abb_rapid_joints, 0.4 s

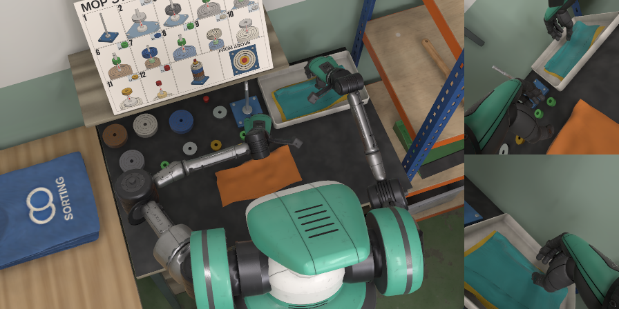R joints 43 12 -14 78 26 -63 -11, 676 -159 72, 19 4 -98, 91 37 19, 24, tips 15 27 125, 21 66 125, 4 66 125, -13 67 122, -27 69 109. L joints 79 36 -86 115 37 -77 74, 490 24 94, 4 -1 -100, -99 15 -4, 51, tips 15 -14 124, 21 -80 125, 4 -81 125, -13 -80 122, -27 -82 109. Torso joints 248. Base. Camera -278 143 1709, 41 -1 -91, -12 -99 -4
T_ROB_R: MoveAbsJ [43.3,12.1,-14.2,78.1,26.2,-63.4,-11.5], vmax, fine, tool0;
T_ROB_R: g_MoveTo 23.9;
T_ROB_R: Set_thumb [15.0,27.3,124.5];
T_ROB_R: Set_index [21.2,66.4,125.4];
T_ROB_R: Set_middle [4.0,66.1,125.3];
T_ROB_R: Set_ring [-12.6,67.2,121.6];
T_ROB_R: Set_little [-27.4,68.8,109.0];
T_ROB_L: MoveAbsJ [79.4,36.5,-86.0,115.1,37.2,-77.1,73.7], vmax, fine, tool0;
T_ROB_L: g_MoveTo 51.4;
T_ROB_L: Set_thumb [14.6,-13.9,124.4];
T_ROB_L: Set_index [21.3,-80.0,125.4];
T_ROB_L: Set_middle [4.3,-80.7,125.3];
T_ROB_L: Set_ring [-12.6,-80.4,121.7];
T_ROB_L: Set_little [-27.3,-82.5,109.1];
Set_torso [248.0];
Set_base [0.0,0.0,0.0];

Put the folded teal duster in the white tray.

T_ROB_R: MoveAbsJ [42.2,13.9,-18.4,79.7,27.8,-61.3,-9.9], vmax, fine, tool0;
T_ROB_R: g_MoveTo 24.2;
T_ROB_R: Set_thumb [15.2,27.6,124.6];
T_ROB_R: Set_index [21.2,66.0,125.7];
T_ROB_R: Set_middle [4.0,66.2,125.6];
T_ROB_R: Set_ring [-12.7,67.3,121.6];
T_ROB_R: Set_little [-27.3,69.5,109.0];
T_ROB_L: MoveAbsJ [78.4,47.9,-86.0,123.9,37.0,-76.6,74.8], vmax, fine, tool0;
T_ROB_L: Set_thumb [14.7,-13.7,124.4];
T_ROB_L: Set_index [21.2,-80.1,125.4];
T_ROB_L: Set_ring [-12.6,-80.6,121.7];
T_ROB_L: Set_little [-27.0,-82.5,109.0];
Set_base [-0.1,-0.2,0.0];
